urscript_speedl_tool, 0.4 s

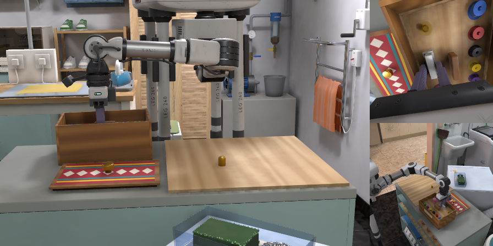R -238 299 1227, 0 100 1, -13 -1 99, 24. Base. Camera 390, 0 23 97, 100 2 0

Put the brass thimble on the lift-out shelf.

speedl(in_tool([-0.042, -0.018, -0.135, 0.00, 0.00, 0.00]), a=5)
rq_move(199)
set_base([0.000, 0.000, 0.000])
